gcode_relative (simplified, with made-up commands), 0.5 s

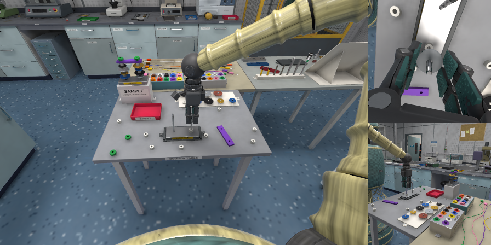R 654 -211 114, 1 0 -100, 97 -23 1, 37. Camera 130 -23 595, 70 -20 -68, -28 -96 0

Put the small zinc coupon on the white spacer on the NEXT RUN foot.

G91 G1 X0.6 Y0.2 Z-53.7 A-0.1 B0.2 C0.0 S52.5
